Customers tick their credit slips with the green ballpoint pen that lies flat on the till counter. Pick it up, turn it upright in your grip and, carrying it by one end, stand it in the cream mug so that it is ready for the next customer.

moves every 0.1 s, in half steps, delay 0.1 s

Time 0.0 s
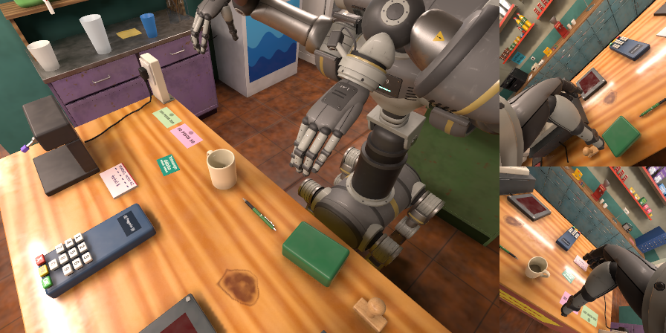C547 R477572418500600500422500438081t513490603i518589604m503590605r489590602l476588586e494573499 L522582331500600500578500562081t513510603i518411604m503410605r489410602l476412586e604566306

hold
Rm500499500
Ri498500500m500484499r500491501l500498501
Ri496500500m500463488r500464495l502480506
Ri496500500m501453468r502446473l505455497
Ri497500500m502465463r502457456l506449473
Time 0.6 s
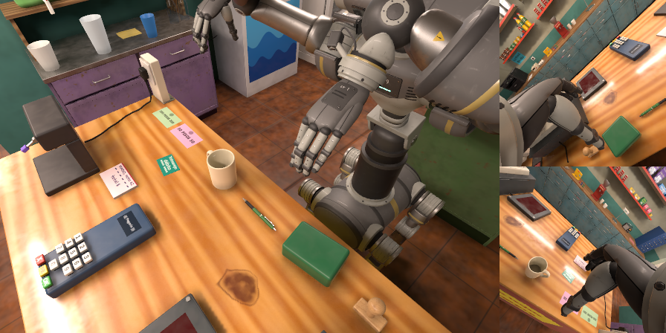C547 R477572418500600500422500438068t513490603i514589604m504552592r490553596l478565591e494573499 L522582331500600500578500562081t513510603i518411604m503410605r489410602l476412586e604566306

Rl503468461
Rl502490471
Rm500499494l500500486
Rr500500496l501500495
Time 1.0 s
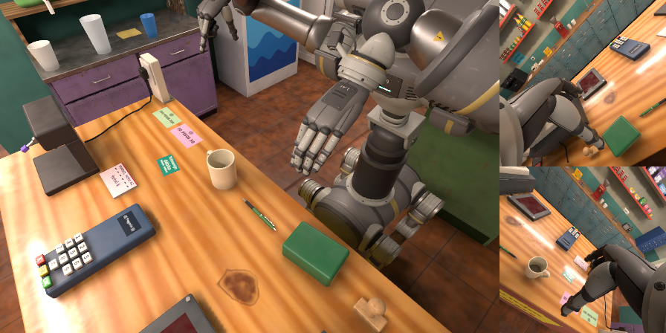C547 R477572418500600500422500438061t513489603i513589604m505536566r491533559l482533553e494573499 L522582331500600500578500562081t513510603i518411604m503410605r489410602l476412586e604566306

Rm500500497r500500498l500500498 Lt506497501i500497499m500499500
Rr500500498l500500499 Lt531478501i501492497m500492499r500497499
Rr500500499l500500499 Lt548452489i503479488m500478494r499490496l498496498
Lt542431472i504474481m500472489r497477487l495492494
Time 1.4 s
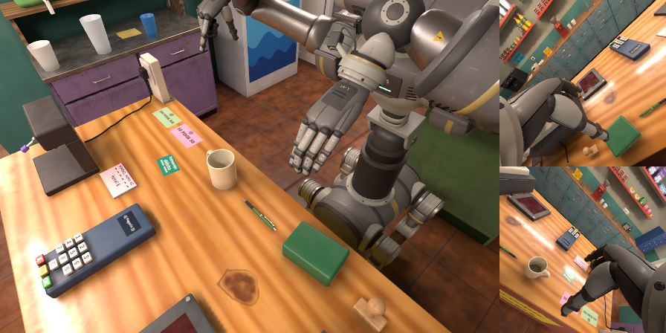C547 R477572418500600500422500438061t513489603i513589604m505536563r491533557l482533551e494573499 L522582331500600500578500562081t532500605i518406602m503405605r489408602l476412586e604566306

Lt510425460i504477481m500475486r496474483l492487488
Rr500501499 Lt489446468i502488488m500482486r497484488l492488488
Li501496496m500492493r499492493l495494494
Li501498498m500499499r499497497l497498497
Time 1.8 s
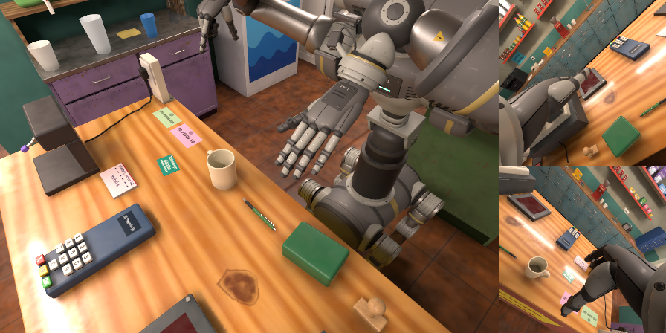C547 R477573418500600500422500438061t513489603i513589604m505536563r491534556l482533550e494573499 L522582331500600500578500562026t554417564i522383585m503374588r486382585l468400576e604566306

Lt496503506i501505505m500526516r500508507l499501501
Lt492509511i502515512m501572511r503549517l502521511
Lt486515514i502521515m501587475r506583494l510555504
Lt480515511m501563452r506574459l514565475
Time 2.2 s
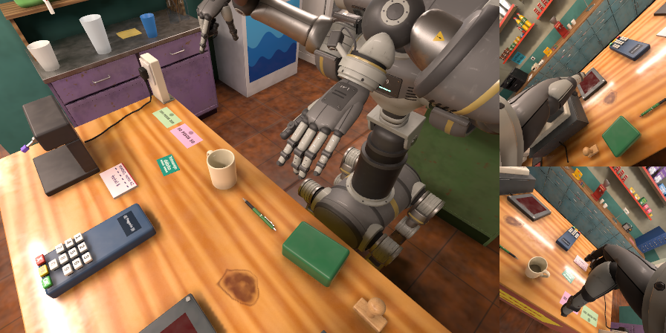C547 R477573418500600500422500438061t513489603i513589604m505536563r491534556l482533550e494573499 L522582331500600500578500562000t546421572i524392594m504425606r487412601l469414585e604566306

Lt485510505i500511505r504537449l509543458
Lt491506502i500507503m500503483l505512467
Lt498502499m500500494l502499486
Lt500502500m500499496l501499496
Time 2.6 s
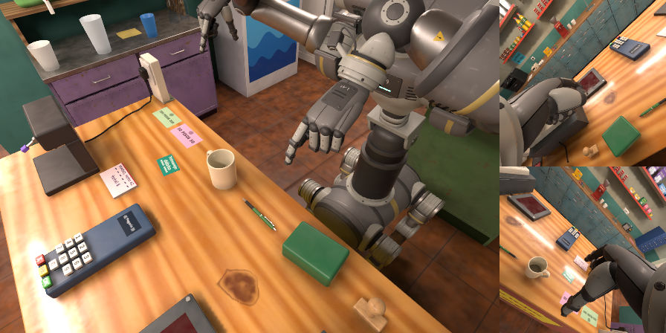C547 R477573418500600500422500438061t513489603i513589604m505536563r491534556l482533550e494573499 L522582331500600500578500562000t528433579i524407602m504467557r492468550l481468548e604566306

R503508490t500504501i500497501 L501504496499502502500
R509522476t500507501i500493501 L503512490496504507500m500499498
R514538457t500509499i500490498 L504522483494506511500t499500500
R519552443t500510494i500490493 L506528477493506515500t499500500
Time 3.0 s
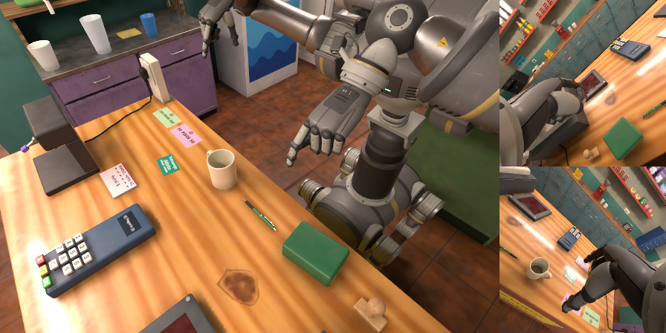C547 R479577413500600500422500438050t513496604i513581605m505536563r491534556l482533550e492573496 L523585329496600498580505560000t528434579i525408602m504466554r492468550l482468546e607569304

R522562433500498500500t500511489i500491489 L506532474492508516500
R526564428t500510488i500491489 L506532474492510516500
R527566426t500510491i500491493 L506534474492510516500
R527568426t501510496i501490497e479498444 L507534472490508518500
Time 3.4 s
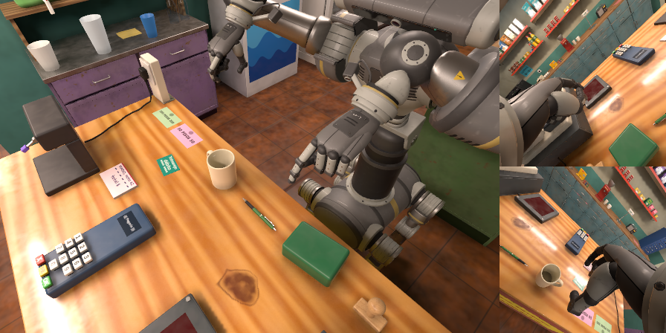C547 R484590398500600500422500437030t513510592i513568592m505536563r491534556l482533550e488573487 L523591324483598492582518554000t527434579i525408602m504466554r492468550l482468546e616576301

R526568425t501510498e482494441 L507534472490508518500
R524566427t500504500i500495500 L507534472490510518500
R526566428500498500500i500495500 L507534472492510516500
R524568427 L507534472492510516500
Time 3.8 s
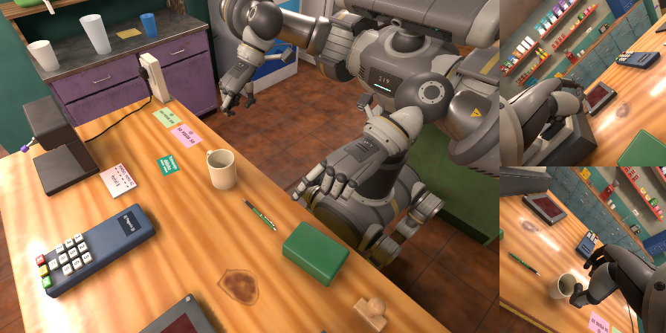C547 R489605382500600501423500437018t513518591i514560592m505536563r491534556l482533550e484573473 L525598318470595487582533547000t527434579i525408602m504466554r492468550l482468546e626584299

R524568427t500501500 L507534472492510516500
R526566425t501504500 L507536472490508518500
R526568428t501502499i501497499m500500499 L507534472490508518500
R525572429t501507498i502492497m500500498r500500498l500501498 L506534474490510518500
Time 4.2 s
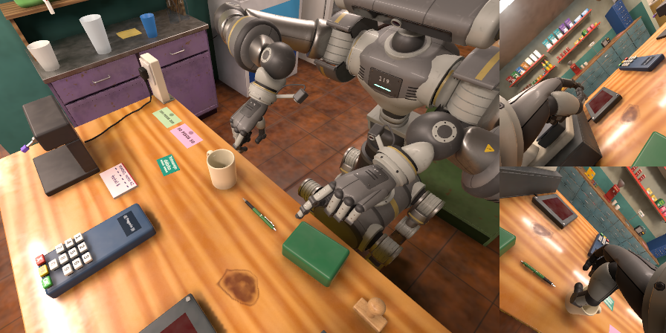C547 R495619367500600501423501436014t514520591i514557591m505536562r491534556l482533550e482577455 L526606312457589483580546538000t527434579i525408602m504466554r492468550l482468546e636592299

R522576435497498500500t500501500i500501500m500501500r501500500l501500500e500526428 L504534473492510516500
R520580441m500500501r500500501l500500501 L506536471492508516500
R516586449500498500500r500500501l500500501 L507532472492508516500
R516590456 L508530475492508516500
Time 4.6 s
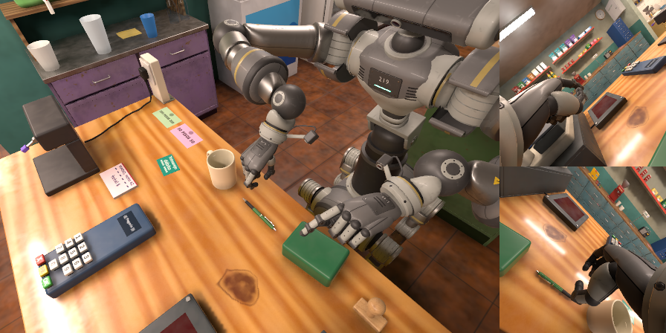C547 R499637354500600500424500436013t514521591i514558591m505537562r492534556l482533550e482584440 L527613306446582480576558530000t527434579i525408602m504466554r492468550l482468546e645597301

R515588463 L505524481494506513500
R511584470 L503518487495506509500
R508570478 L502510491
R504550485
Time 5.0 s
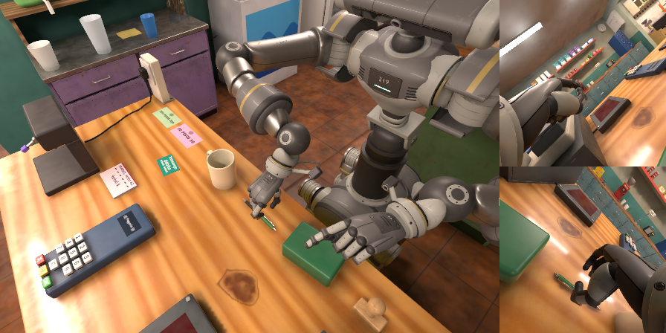C547 R502654347500600501424501435014t514521591i514558591m505536563r492534556l482533550e483594432 L527617303439577480573564524000t527434579i525408602m504466554r492468550l482468546e649600302

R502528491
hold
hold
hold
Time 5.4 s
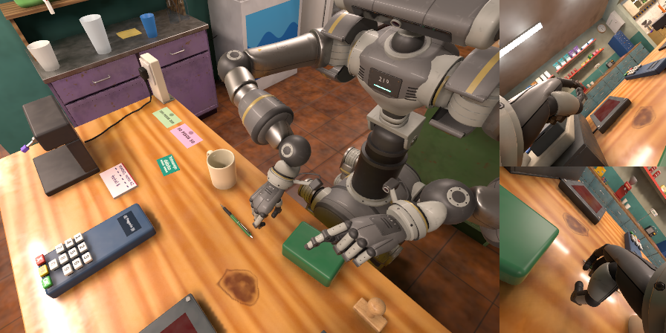C547 R502658346500600500424500435014t514521591i514558591m505536563r492534556l482533550e484596430 L527617302439577480573564524000t527434579i525408602m504466554r492468550l482468546e649600302

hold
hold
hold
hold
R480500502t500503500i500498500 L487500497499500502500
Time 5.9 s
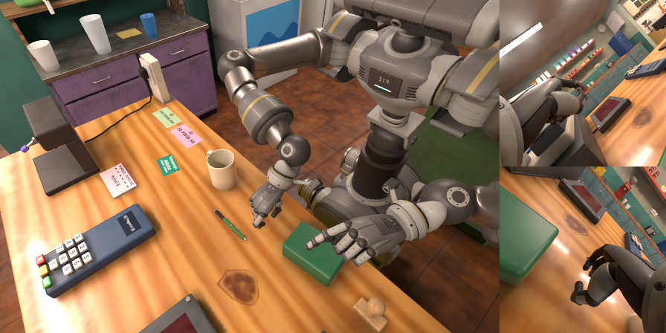C547 R502658346500600500424500435014t514521591i514558591m505536563r492534556l482533550e484596430 L527617302439577480573564524000t527434579i525408602m504466554r492468550l482468546e649600302

R455500504500498500500t500505500i500495500 L471498494e474496491
R430502507500496500500 L458498491
R416502508500496500500i501495500 L455496492
R413500508500496500500i501495500 L465496492
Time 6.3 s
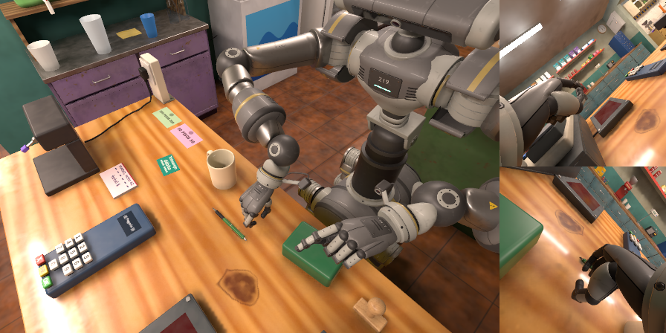C547 R491658347500600500425500434007t514525591i515554592m505536562r492534556l482533550e482596437 L521616301439576479573564524000t527434579i525408602m504466554r492468550l482468546e641600300

R417500507500494500500t500501500i500495500 L474496494
R435500506t500502500i500496500 L487498497
R456500506t500503500 L496500499
R477500502499500502500
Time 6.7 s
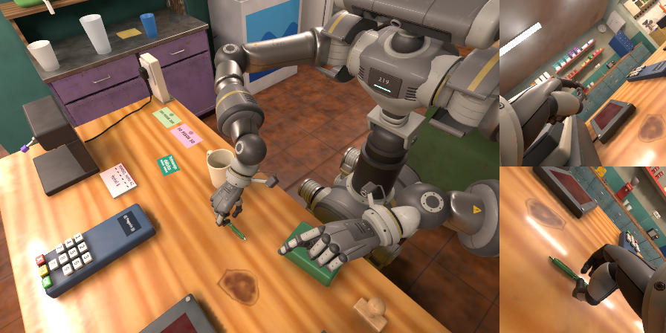C547 R476658348500600501427501432003t514527591i515549592m505536562r492534556l482533550e481596441 L516616300439576479573564524000t527434579i525408602m504466554r492468550l482468546e638600299

Rt500504500
Rt501504498i501495498m500500499r500500499 L500500500
Rt501500500i500499500m500501500r500500499
Rt500501499i500499499
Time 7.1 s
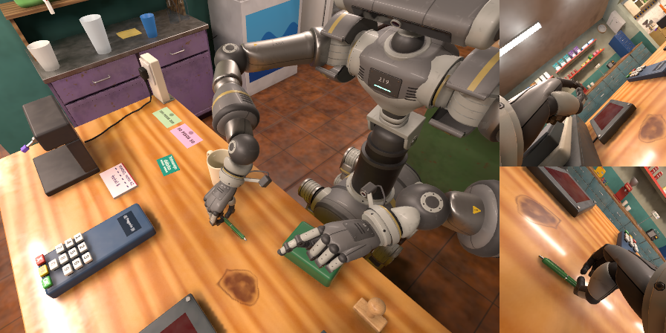C547 R474658348500600500427500432000t515531590i516546591m505536562r492534555l482533550e481596442 L516616300439576479573565524000t527434579i525408602m504466554r492468550l482468546e638600299

Rt500500501i500502501m500500501r500500501
R500502500r500500501
R502506501500498500500
R500510503
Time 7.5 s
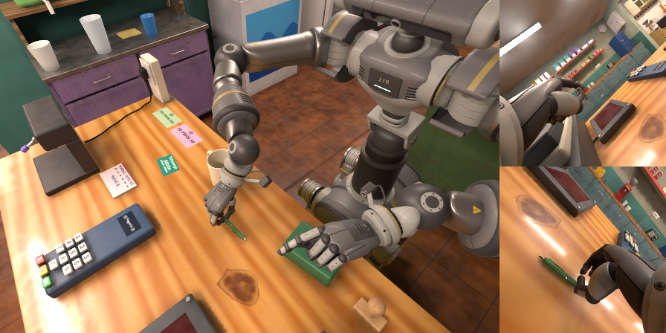C547 R474658348500600500427500431000t515531591i516547592m505536563r492534556l482533550e481596442 L516616300439576479572565524000t527434579i525408602m504466554r492468550l482468546e638600299

R500512503
R500512500
R500510500
R500510500
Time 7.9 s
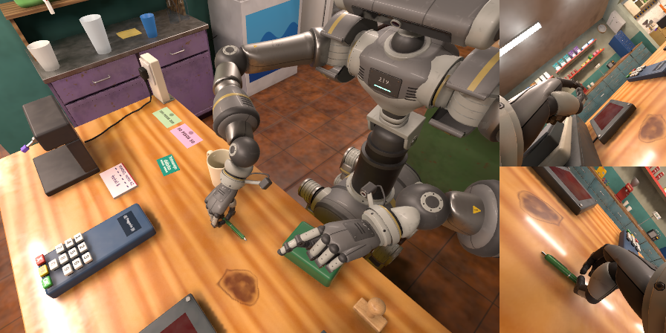C547 R474661349500600500428500431000t515531591i516548592m505536563r492534556l482533550e481598442 L516616300439576479573565524000t527434579i525408602m504466554r492468550l482468546e638600299

R500510500
R502510501
R503506503
R506506505
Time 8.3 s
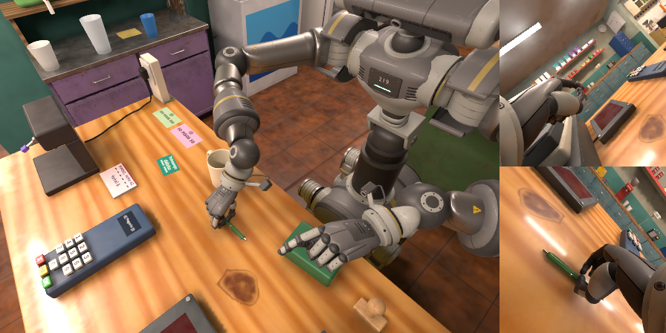C547 R474662349500600500428499431000t515532590i516548592m505536563r492534556l482533550e481598442 L516616300439576479572565524000t527434579i525408602m504466554r492468550l482468546e638600299

R506506508
R498500499
R495502496t500498502
Rt500498502
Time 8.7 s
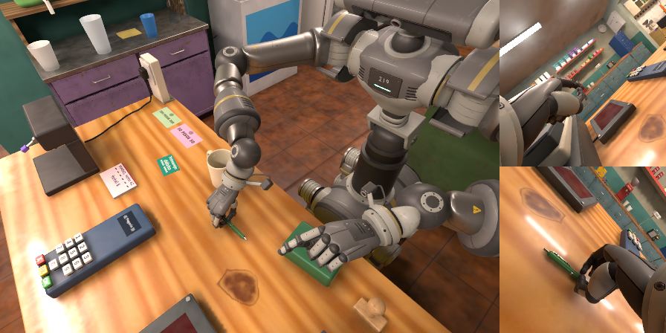C547 R474662349500600500427500431000t515533590i516548592m505536563r492534556l482533550e481598442 L516616300439576479573565524000t527434579i525408602m504466554r492468550l482468546e638600299

Rt500498502
Rt500497502
hold
hold
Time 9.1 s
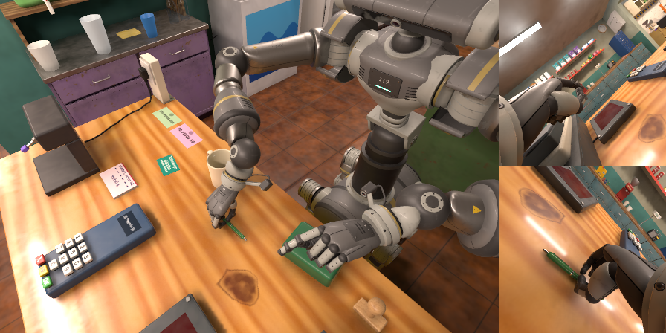C547 R474662349500600500428500431000t515532590i516548592m505536563r492534556l482533550e481598442 L516616300439576479572565524000t527434579i525408602m504466554r492468550l482468546e638600299

R505504507
R511504512t500497502
R510500510
R503496505
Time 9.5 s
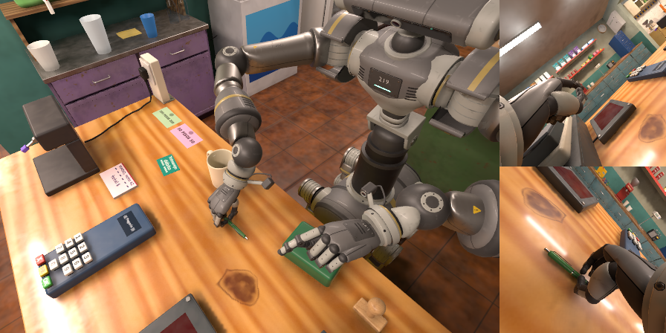C547 R476662350500600500428500431000t515531591i516548592m505536563r492534556l482533550e481598443 L516616300439576479572565524000t527434579i525408602m504466554r492468550l482468546e638600299

R500494500t500501500
R500496500t500502499
hold
Rt500501499
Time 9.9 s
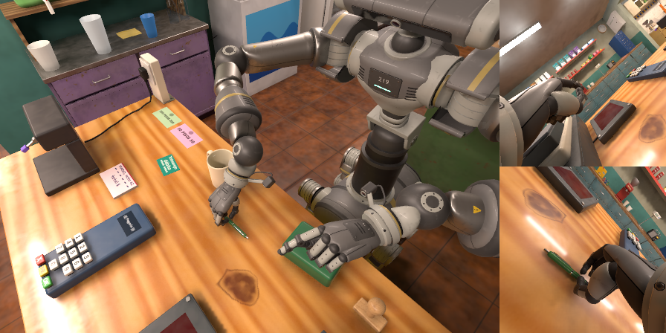C547 R476661350500600500428500431000t515531591i516548592m505536563r492534556l482533550e481598443 L516616300439576479572565524000t527434579i525408602m504466554r492468550l482468546e638600299

R501500498t500499499i499501500
R508498491t500495500i499505500
R518494481t500492500i499508500
R527492473500500497500t500491500i499509500
R531490469
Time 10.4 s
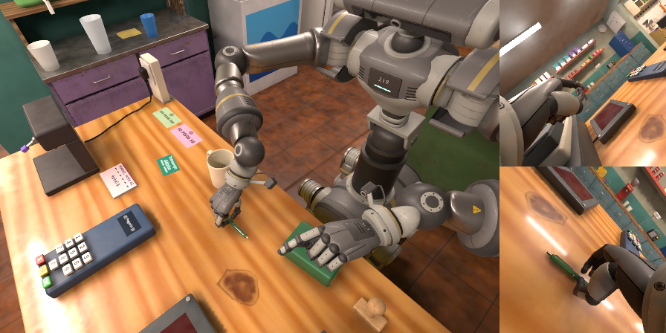C547 R479661348500600500427500431007t515526591i515553592m505536563r492534556l482533550e481598440 L516616300439576479572565524000t527434579i525408602m504466554r492468550l482468546e638600299

R526492472
R521494478
R512496489
hold
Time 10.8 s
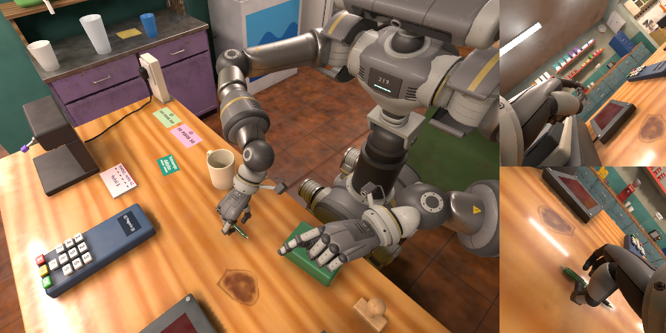C547 R484659343501600500428501431013t514521590i514558592m505536563r492534556l482533550e483597435 L516616300439576479572565524000t527434579i525408602m504466554r492468550l482468546e638600299

R500500500
hold
R500502500
R501506498502502501500
R501508496500506503500
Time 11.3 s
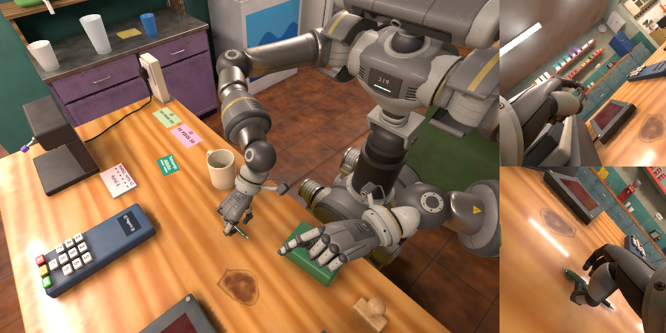C547 R484659342501600500427500431014t514521590i514558592m505536563r492534556l482533550e483598434 L516616300439576479572565524000t527434579i525408602m504466554r492468550l482468546e638600299

R502510494500506503500
R501510496
R501512498
R500512500
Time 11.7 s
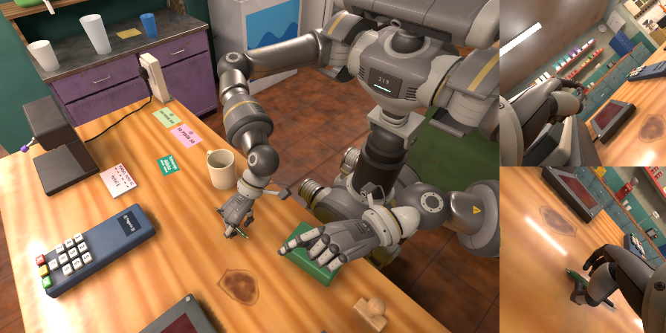C547 R484661342499600500425500433014t514521590i514558592m505536563r492534556l482533550e483599433 L516616300439576479572565524000t527434579i525408602m504466554r492468550l482468546e638600299

R500512500
R500510500
R501510498
R500510500
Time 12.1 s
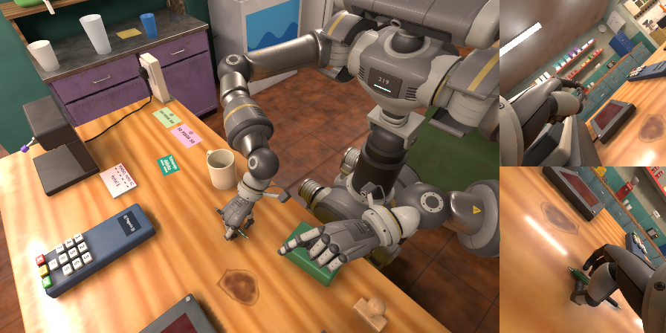C547 R484664342499600500425500433014t514521590i514558592m505536563r492534556l482533550e483600432 L516616300439576479572565524000t527434579i525408602m504466554r492468550l482468546e638600299

R500512500
R500500500
hold
hold
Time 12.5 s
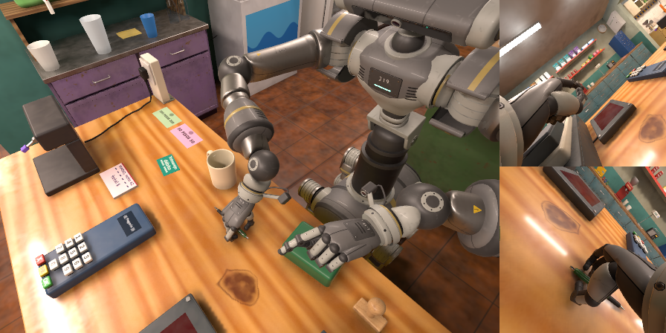C547 R484664341499600500425499433014t514521590i514558591m505536563r492534556l482533550e483600432 L516616300439576479572565524000t527434579i525408602m504466554r492468550l482468546e638600299

hold
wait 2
Rt500502500i500498500
Rt500505500i500495500
hold
